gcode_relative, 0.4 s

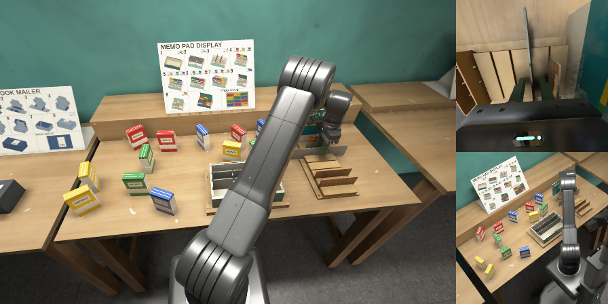R 539 -478 64, 0 0 -100, 100 0 0, 30. Base. Head -6 44. Camera -86 -12 698, 71 -8 -70, -11 -99 0

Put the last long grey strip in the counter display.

G91 G1 X-0.2 Y0.1 Z-0.4 A0.1 B0.1 C0.0 S0.0
